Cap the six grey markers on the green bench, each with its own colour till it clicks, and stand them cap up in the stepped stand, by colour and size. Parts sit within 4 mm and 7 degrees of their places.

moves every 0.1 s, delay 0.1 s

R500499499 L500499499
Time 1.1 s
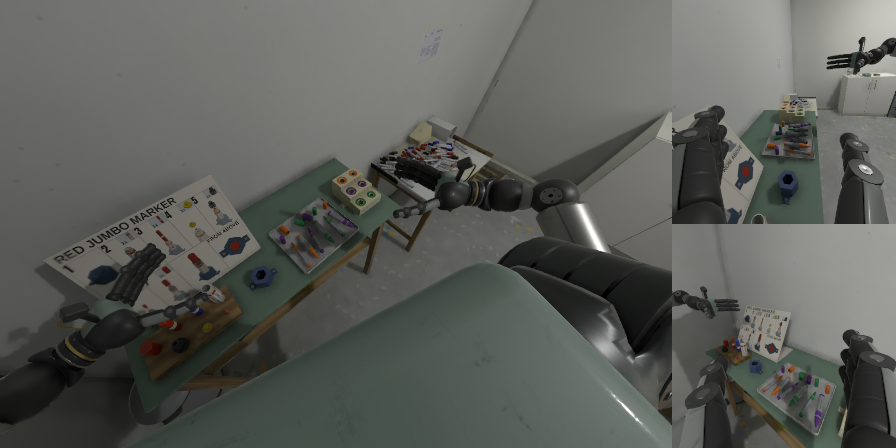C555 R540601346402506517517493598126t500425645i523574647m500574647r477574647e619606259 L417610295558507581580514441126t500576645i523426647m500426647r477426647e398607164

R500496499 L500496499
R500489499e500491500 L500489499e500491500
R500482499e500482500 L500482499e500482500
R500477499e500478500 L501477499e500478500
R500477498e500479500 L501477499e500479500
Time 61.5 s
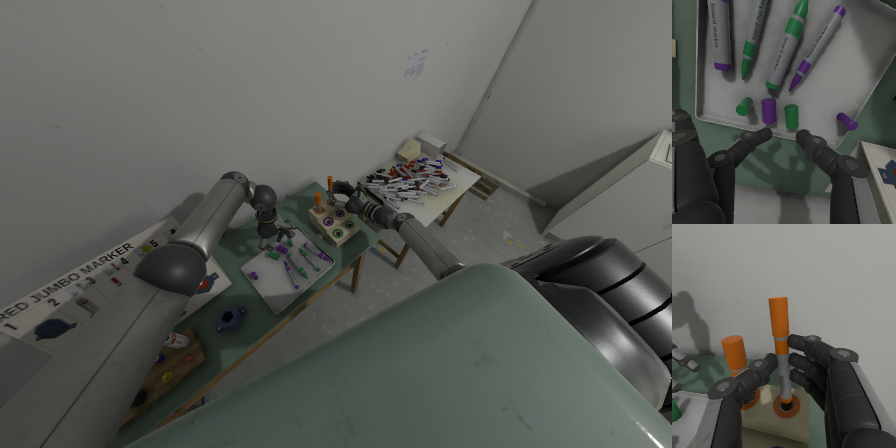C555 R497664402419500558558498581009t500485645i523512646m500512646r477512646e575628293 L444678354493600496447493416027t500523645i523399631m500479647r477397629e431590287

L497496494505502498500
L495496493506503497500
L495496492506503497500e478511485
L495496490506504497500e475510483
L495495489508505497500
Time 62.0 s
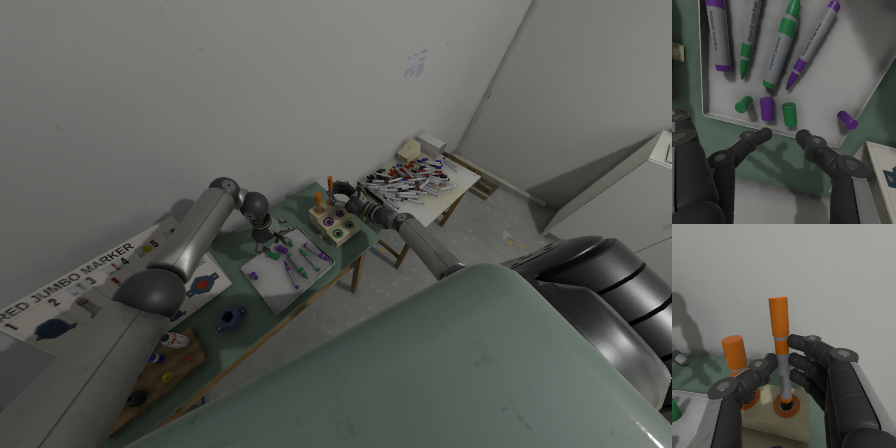C555 R497664402419500558558498581009t500485645i523512646m500512646r477512646e575628293 L443677351498600506443504418027t500523645i523399631m500479647r477397629e421599279

L493496488509506496500e471514475
L491496487509508496500e466509472
L490496485510511497500e463506469
L490497482512514497500e464508463
L489497481513516498500
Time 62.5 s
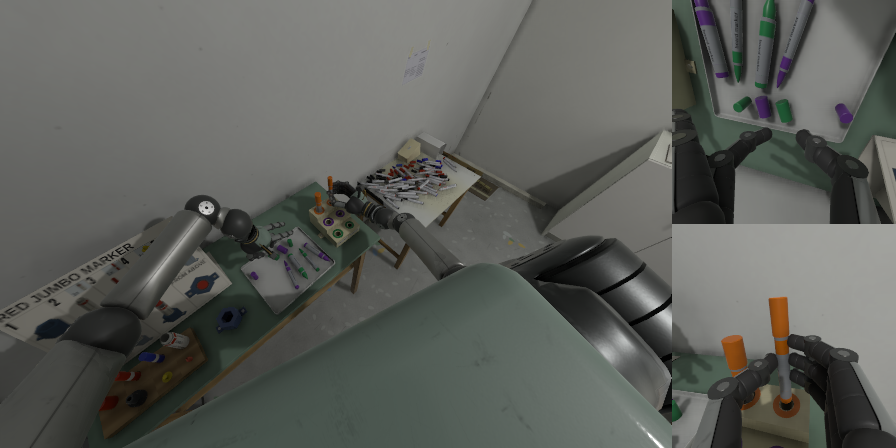C555 R497664402418500558558498581009t500485645i523512646m500512646r477512646e575628293 L439675345506597524431521431027t500523645i523399631m500479647r477397629e403605264

L488498480513519500500
L487499479513523503500
L486500478514526506500e474502454
L485502477515531509500
L485505477515535512500
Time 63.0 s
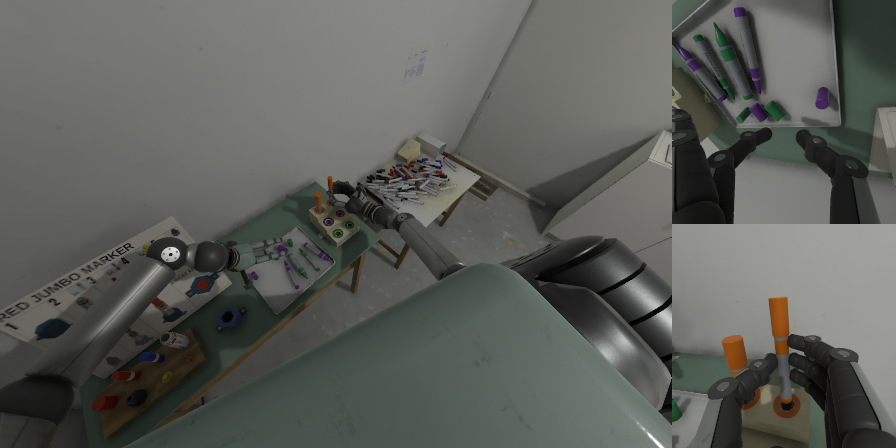C555 R497664402418500558558498581009t500485645i523512646m500512646r477512646e575628293 L432674335515589543408529473027t500523645i523399631m500479647r477397629e386608240

L486508479514536515500
L489511482512534517500
L494512489508525514500
L497512494505516509500
L499507498502508504500
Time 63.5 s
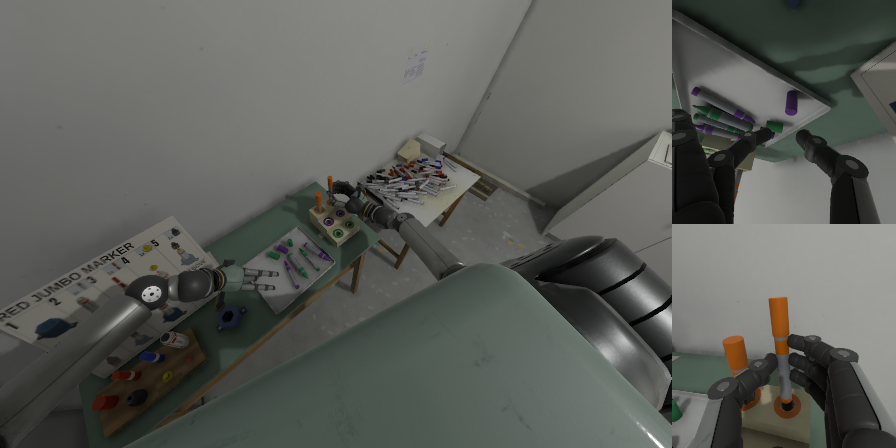C555 R497664403419500558558498581009t500485645i523512646m500512646r477512646e575628294 L426680327519584551405503532027t500523645i523399631m500479647r477397629e376603225

hold
hold
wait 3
L501500500
L502500501
hold
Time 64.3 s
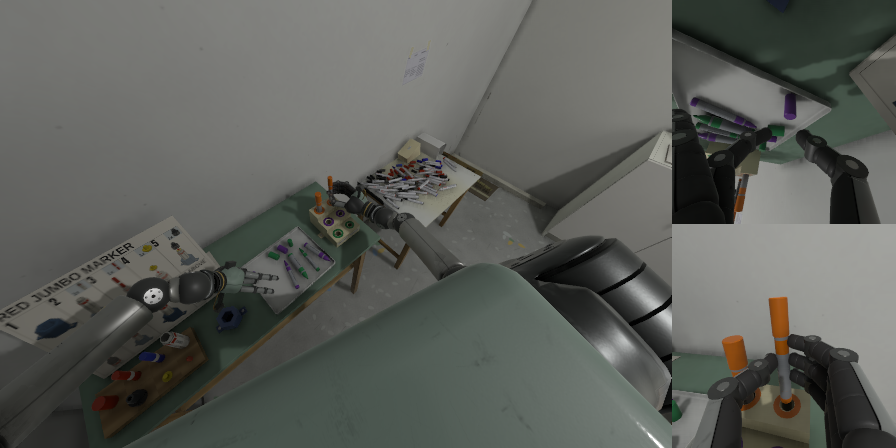C555 R497664402419500558558498581009t500485645i523512646m500512646r477512646e575628294 L426681327520584550407501536027t500523645i523399631m500479647r477397629e376603224

hold
R501499500499500501500 L499504500501494501500
L499507502501488501500
R501502500 L500509502500487500500
R501507499 L500508503500488500500
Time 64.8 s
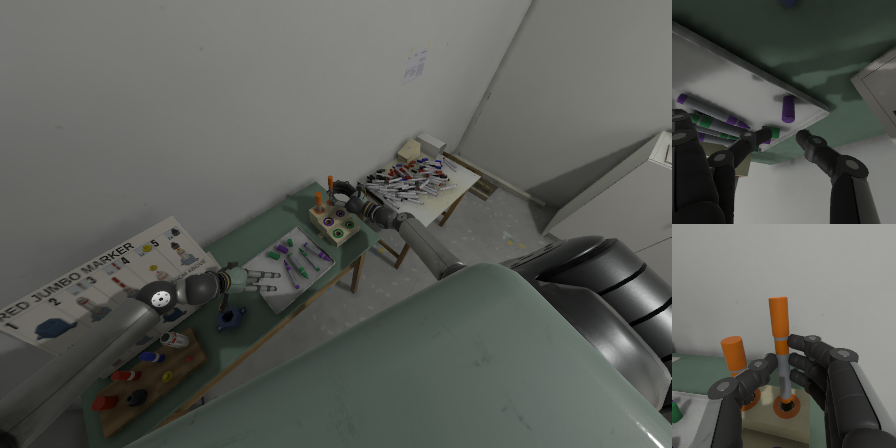C555 R497664403419500558558499581009t500485645i523512646m500512646r477512646e575628294 L426683328514584553403500525027t500523645i523399631m500479647r477397629e378605224

R500509499 L501508503501490500500
R500508499 L500508501501491501500
L500505499
L500501499
R500499499
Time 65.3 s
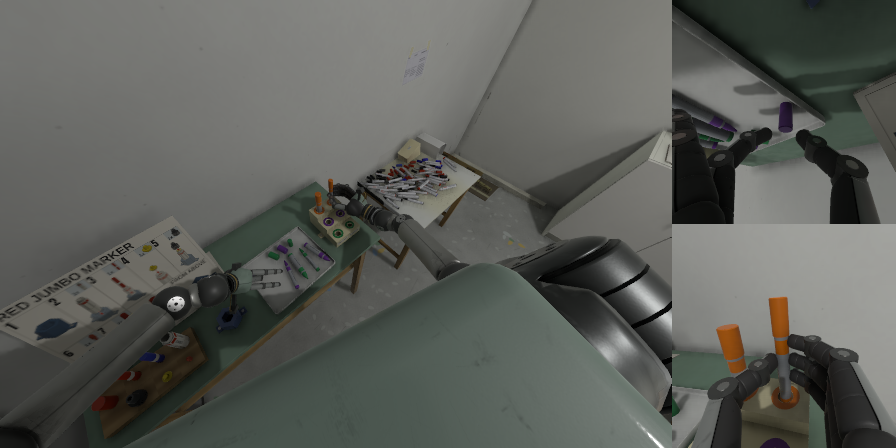C555 R497668403419500558558500581009t500485645i523512646m500512646r477512646e574628295 L425687329505584555401499511027t500523645i523399631m500479647r477397629e381609224

hold
R500500499 L500500500
R500503499 L501504501499499499500
R500508499 L501507501
R501510499 L500508501
R501510499 L500508501
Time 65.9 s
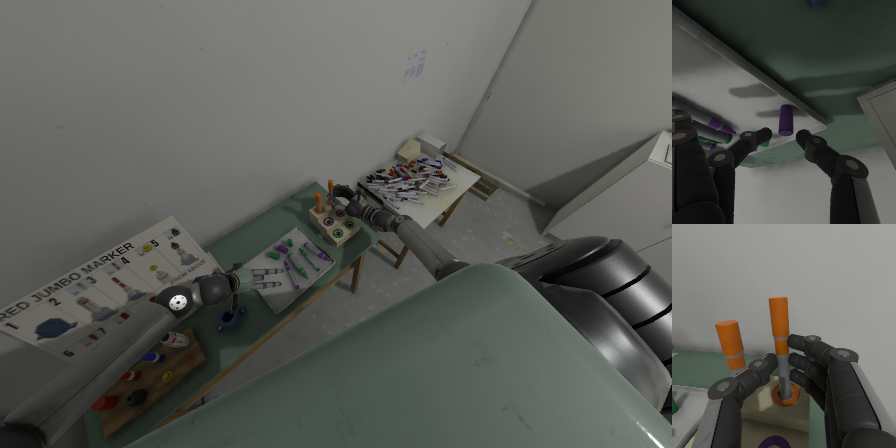C555 R497670403419500558558500581009t500485645i523512646m500512646r477512646e573627297 L426689330506584554401500510027t500523645i523399631m500479647r477397629e382610225

R500507499 L501505500
R500504499 L501503499
hold
R500500499
hold
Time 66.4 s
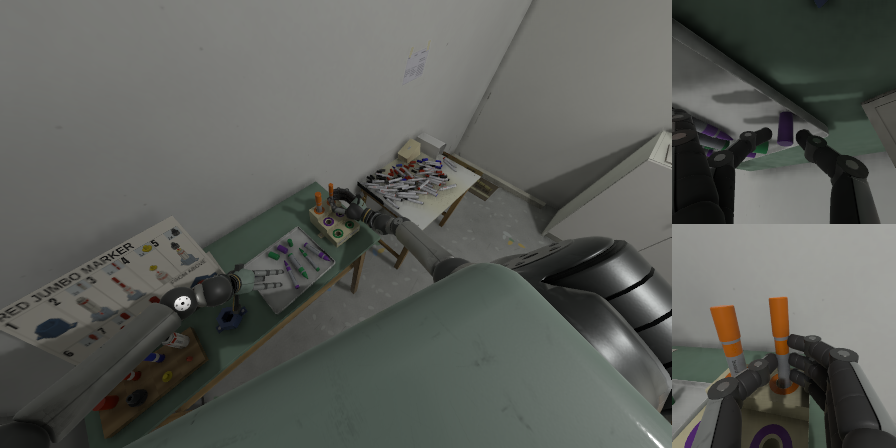C555 R497674403419500558558500581009t500485645i523512646m500512646r477512646e571627298 L426692330506584554401500510027t500523645i523399631m500479647r477397629e383611226

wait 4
R501499500
hold
hold
Rt500520491i500488495m500489496r500490496 Lt500497500i500498498m500503500
R500499500500500500500t500507498i500496499m500496499r500496499 Lt500494500m500506500
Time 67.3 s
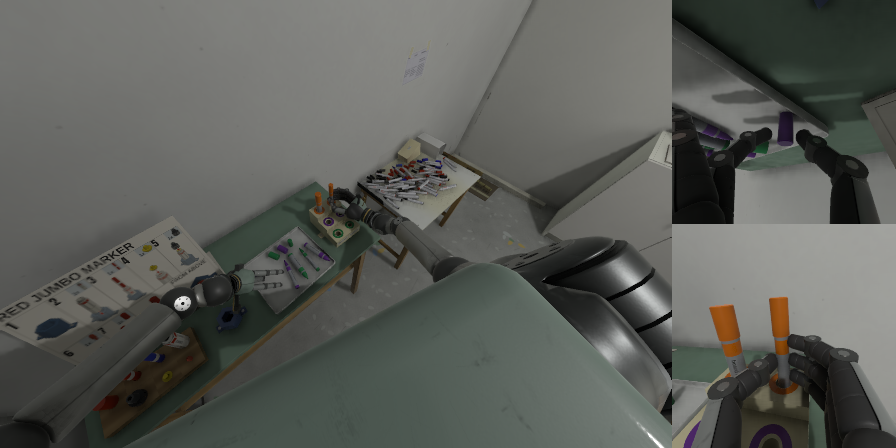C555 R497674403418500558558500582009t500485645i523512646m500512646r477511646e571627299 L426692330506584554401500510027t500523645i523399631m500479647r477397629e383611226

Rt500499500i500501500m500501500r500501500 Lt500493500m500509500
R500499499 Lt500494500i500498498m500506500
Rt500500499r500501500 Lt500494500m500506500
Rt500500499i500501500m500501500r500501500 Lt500494497i500498498m500510496r500501501
Rt500498499i500503500m500503500r500503500 Lt500484492i500501500m500526486r500504504
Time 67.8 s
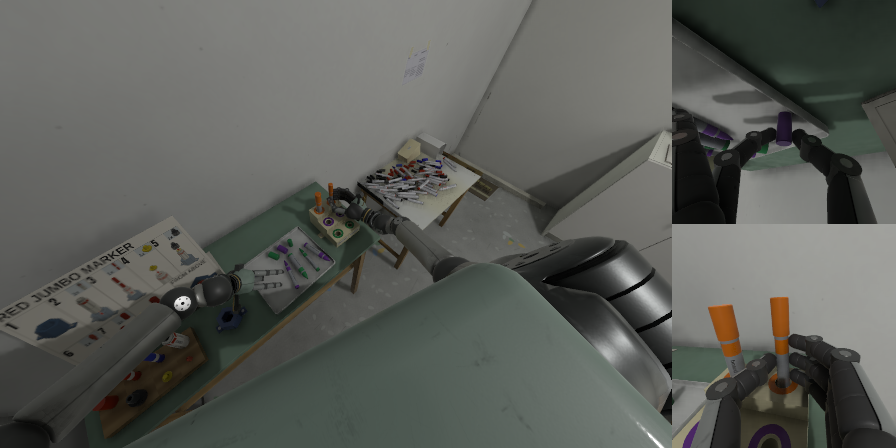C555 R497674403418500558558500582013t500483645i523514646m500513646r477513646e571627299 L426692330506584554401500510015t500517646i523400631m500484648r477397629e383611226

Rt500496500i500505500m500505500r500504500 Lt500475486i500504503m500538475r500506505
Rt500496500i500503500m500503500r500504500 Lt500473486i500506505m500539475r500506505
Rt500498500m500502500r500503500 Lt500473485i500505504m500539474r500506505
R501498498i500501500m500502500r500503500 Li500503502r500506505
R507494494 L500496499i500503502r500507505
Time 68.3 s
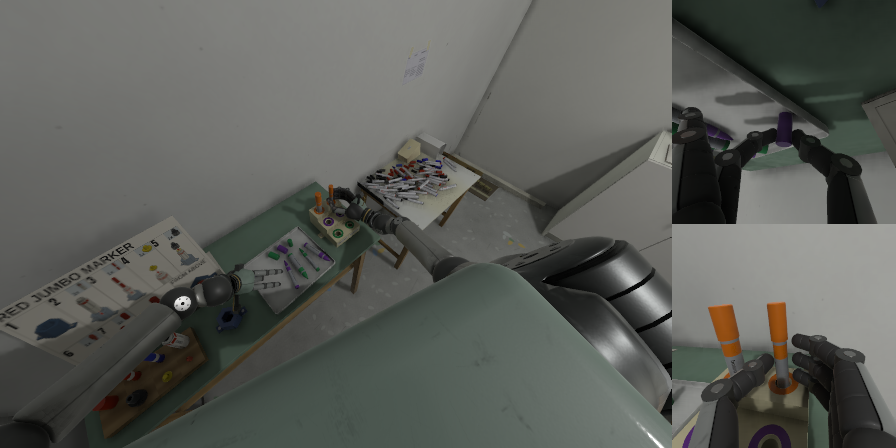C555 R497674403418500558558500582020t500479645i523518646m500517646r477517646e571627299 L426692330506584554401500510011t500515644i523408638m500487646r477403634e383611226

R513491489501500498500i500501500 L500492499r500507505
R514490486509500490500i500501500 L500487498t500474486i500503502
R511490484518499480500 L500484497r500504503
R504492482526497471500e532493487 L500484497
R497494481531495466500 L501486495500501500500r500501500
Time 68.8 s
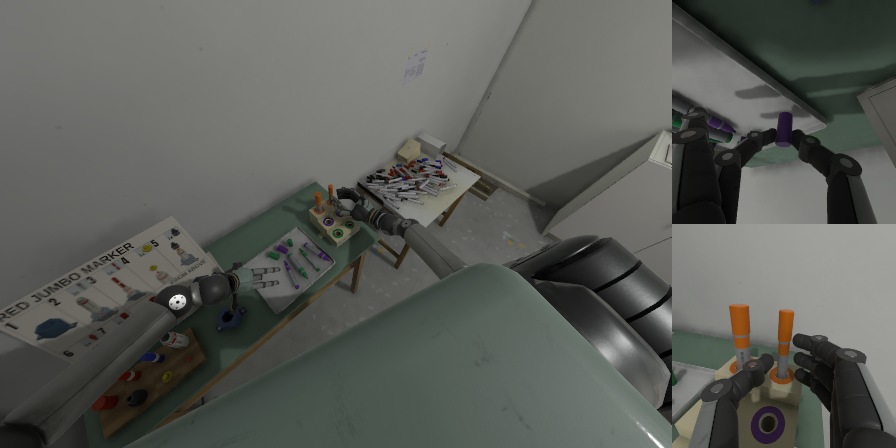C555 R503670398419506558556480580022t500479645i523519646m500519646r477519646e580628290 L426687330506584554401500510011t500515644i523412640m500487646r477411640e382609225

R493496480532493465500 L503488493
R491498479533491464500 L504489490499502499500
R489498479533489463500 L505490488499503499500
R488498479532487464500 L505490488499503500500
R487499479531485464500 L507491487499503500500
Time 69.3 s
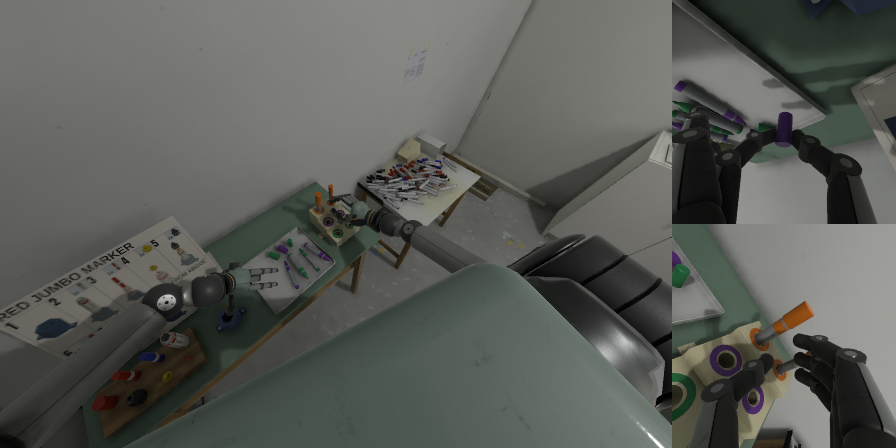C555 R499669387421526556507414550022t500479645i523519646m500519646r477519646e596621288 L427681326508584553401501513011t500515644i523413641m500487646r477417644e379607223

R486500479531483464500 L507491488499503499500
R486500479530481466500 L506492488498503499500
R485500478530479466500 L506491487498503499500
R485500479529477467500 L506491488499504499500
R485501479528475467500 L507491488499504499500
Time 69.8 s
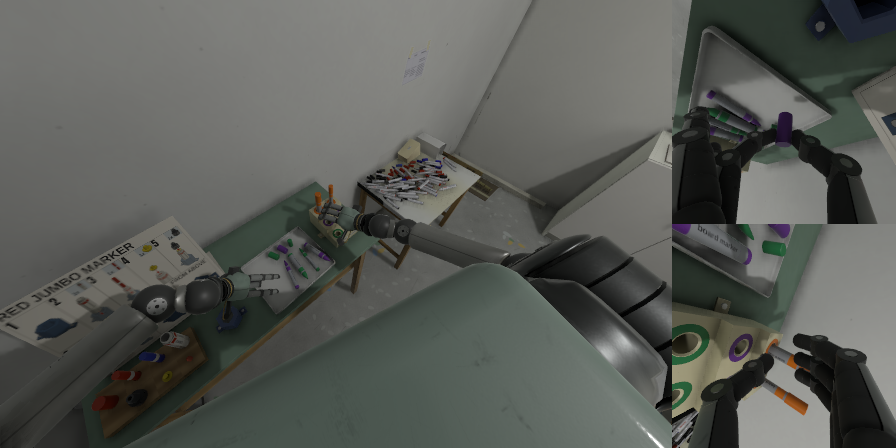C555 R492670376428546551441420488022t500479645i523519646m500519646r477519646e602613295 L431677319512586550402503519011t500515644i523413641m500487646r477417644e377605221

R485501479527473467500 L507491488499504499500
R484502479525472468500 L507492488498504499500
R484502480524470469500 L507491489498504499500
R484502480523469470500 L507491489499504499500
R484502480522467471500 L507492488499504499500e495493501
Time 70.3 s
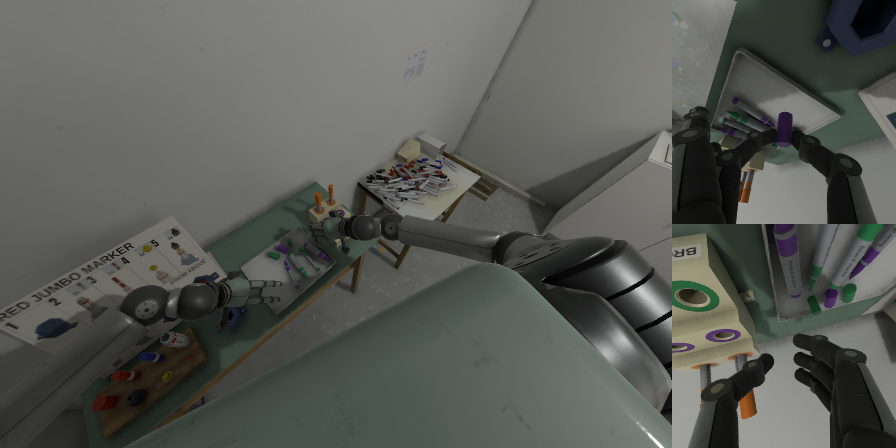C555 R483672365437564543434485426022t500479645i523519646m500519646r477519646e599608306 L435672313517587547404505526011t500515644i523413641m500487646r477417644e375603219

R483502479521465472500 L507492488498505499500e496494502
R483503480520464472500 L507491489498505499500e497495502
R483504480519463473500 L508491489498505499500
R484504480518461474500 L508491489498505499500
R484504481516461476500 L508491489499505498500
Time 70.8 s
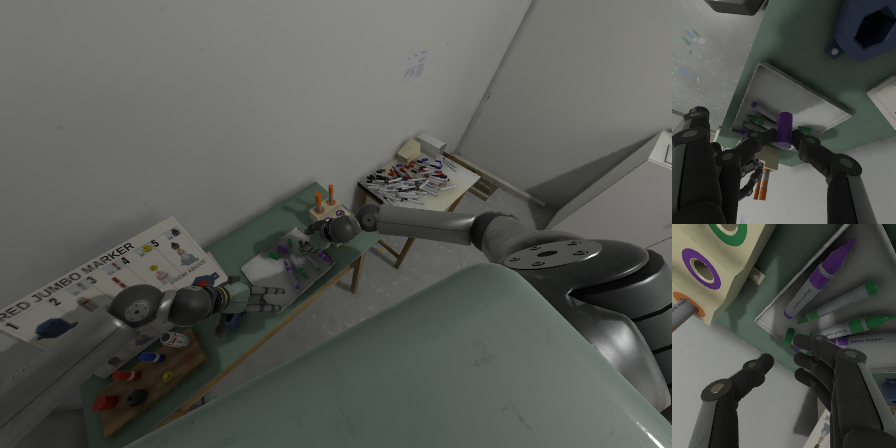C555 R474674354450579534501540408022t500479645i523519646m500519646r477519646e588606318 L439668307522588542406507534011t500515644i523413641m500487646r477417644e373600219

R483504481514459476500 L507491490499506498500
R483505480513458477500 L507490490498507498500
R484506482511458478500 L507489492498507498500
R485507483510457479500 L507490494498507498500
R485507483508455480500 L505491498498508498500
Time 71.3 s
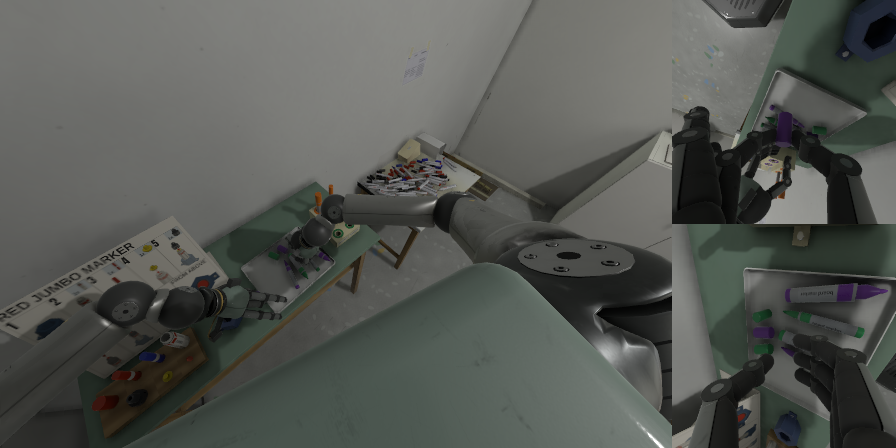C555 R465678344465591523579542455022t500479645i523519646m500519646r477519646e567602330 L443663302530588537411512545011t500515644i523413641m500487646r477417644e372597220

R486508484506455482500 L503492502498508497500
R488509486505456483500 L500494506498506498500
R491511489504460485500 L497496509499504499500
R494510493502470490500 L497497508
R498509497500481494500 L498498506500501499500
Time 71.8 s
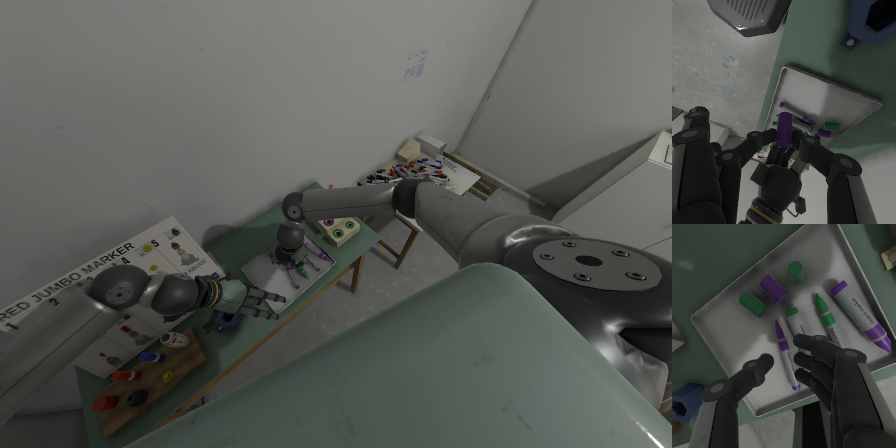C555 R459683336482598512592513536022t500479645i523519646m500519646r477519646e545596335 L444659304537588530418517555011t500515644i523413641m500487646r477417644e372595224

R501505498500491497500 L500499503
hold
hold
hold
hold
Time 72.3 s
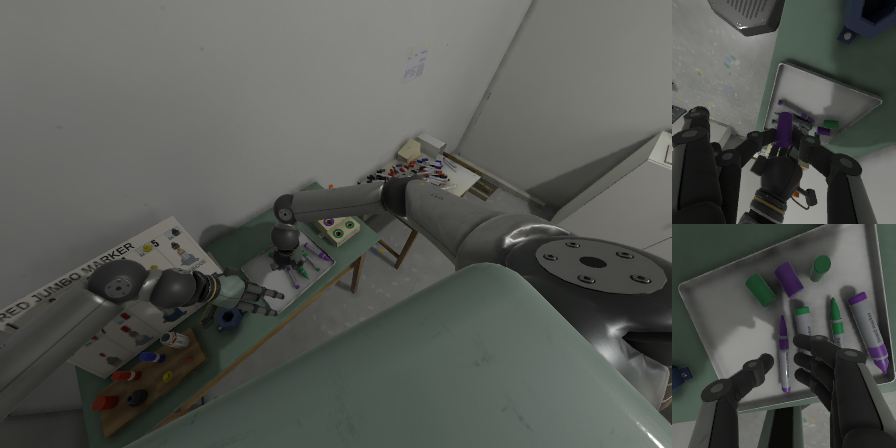C555 R458686335485598510585508552022t500479645i523519646m500519646r477519646e540595335 L443659306539587529418517555011t500515644i523413641m500487646r477417644e372595225

hold
hold
R502500500
hold
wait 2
R500506495496500496500m500501500r500501500
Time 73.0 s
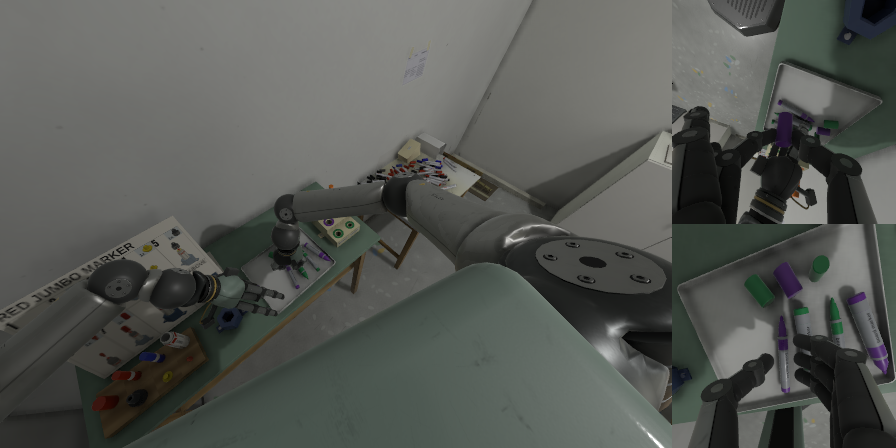C555 R458686335485598510585508551022t500479645i523519646m500519646r477519646e541595335 L443659306539587529418517555011t500515644i523413641m500487646r477417644e372595225

R499514491493500492500t500504499i500498500m500499500r500499500
R497516491493501491500t500501500i500499500m500500501r500500501
R498516493494501492500t500503499m500499500r500499500
R499512496t500507498i500496499m500496499r500497499
R501507498t500499500i500500501m500499500r500499500
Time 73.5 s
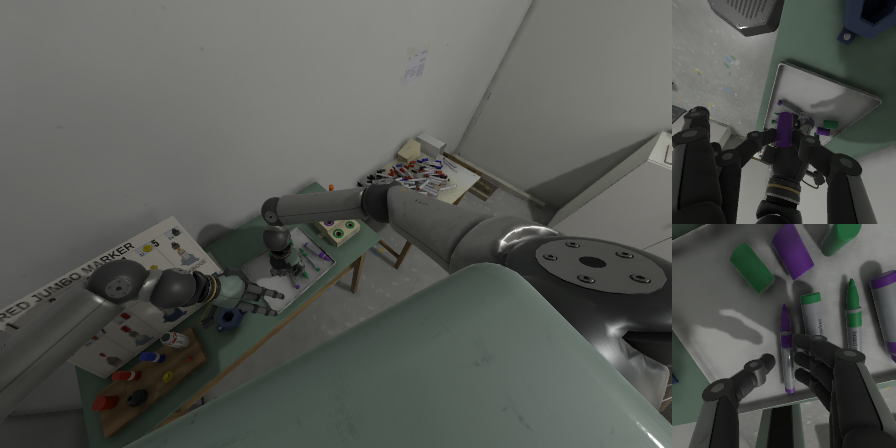C555 R458694332498600499586502550020t500481644i523518646m500519646r477519646e529596332 L443659306539587529418517555011t500515644i523413641m500487646r477417644e372595225

R500503498t500498501
R498501498i500502501
R496501496i500501500
R495502496
R497504497
